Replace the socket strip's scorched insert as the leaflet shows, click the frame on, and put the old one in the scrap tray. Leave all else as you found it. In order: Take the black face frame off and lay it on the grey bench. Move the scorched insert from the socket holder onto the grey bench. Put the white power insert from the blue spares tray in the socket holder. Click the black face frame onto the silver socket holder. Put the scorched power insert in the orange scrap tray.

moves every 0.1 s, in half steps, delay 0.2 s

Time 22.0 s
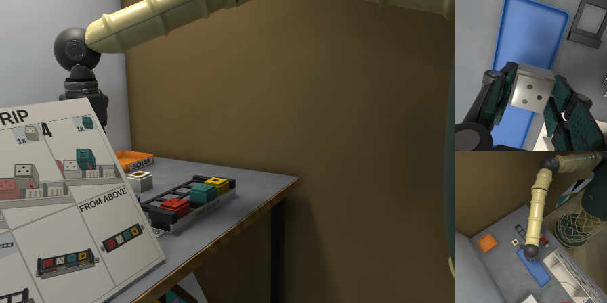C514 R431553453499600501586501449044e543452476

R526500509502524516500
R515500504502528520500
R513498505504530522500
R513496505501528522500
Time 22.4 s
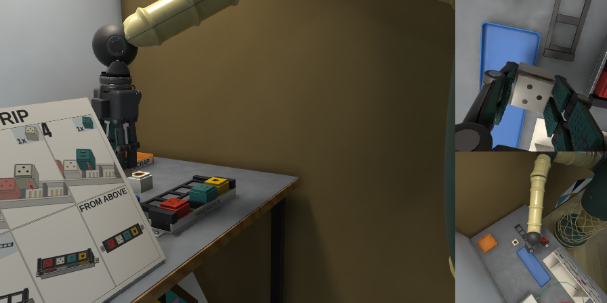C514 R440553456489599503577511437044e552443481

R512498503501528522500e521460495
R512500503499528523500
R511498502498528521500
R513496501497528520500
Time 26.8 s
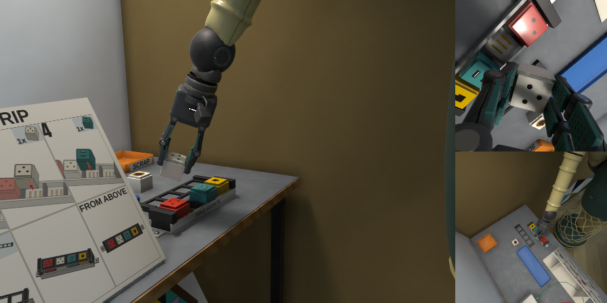C514 R472552453467594512406467501044e558400444

R513506493486528483500e509524550
R511508492487530482500e502524540
R510510493489528481500e495524531
R508510494489528481500
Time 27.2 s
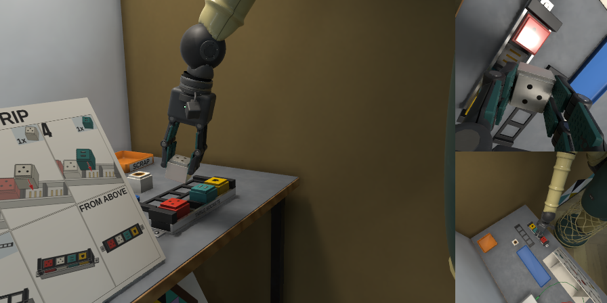C514 R475554451481598507405480524044e560404454

R508512497489530481500
R508522497493524483500
R505538497496516488500
R503546498498508494500
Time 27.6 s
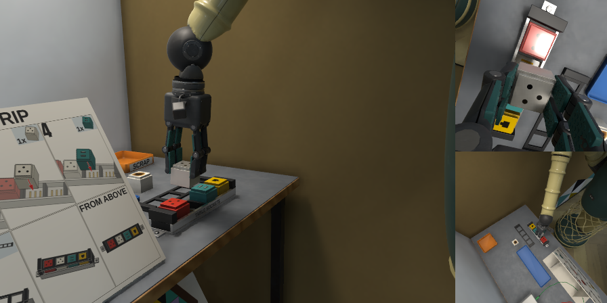C514 R477556450496600501411496546044e557410458

R500542500e479528505
R500528500e486518505
R502512499e494506502
hold
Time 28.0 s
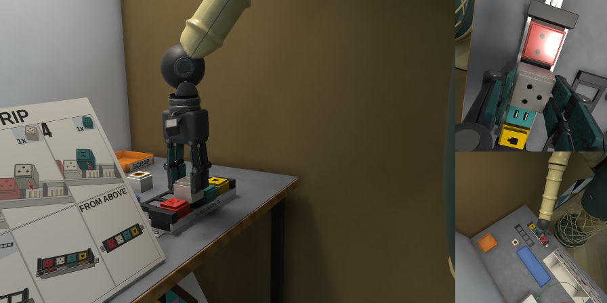C514 R477566450501600500414501550044e552416458

hold
hold
R500502500
R500506500
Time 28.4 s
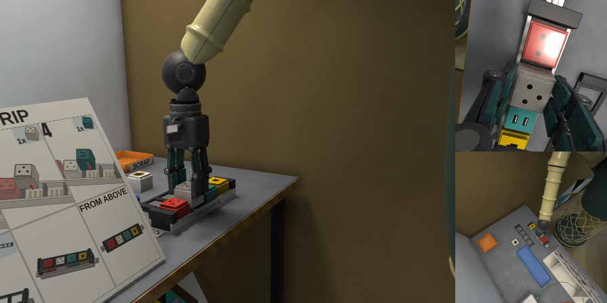C514 R477566450500600500413500550044e552416458

R500508500
R500510500
R500510500
R499510498
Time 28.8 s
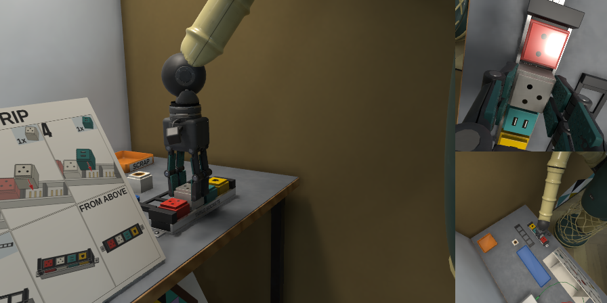C514 R477568450500600500413500550044e551417458

R499510498
R499508498
R499508498
R499510498
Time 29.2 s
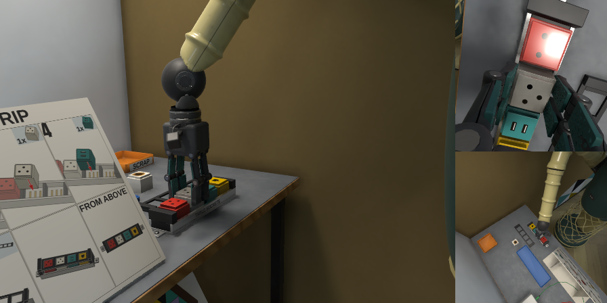C514 R477570450501600500413500550044e550418458

R499508498
hold
hold
R500500500500500500500
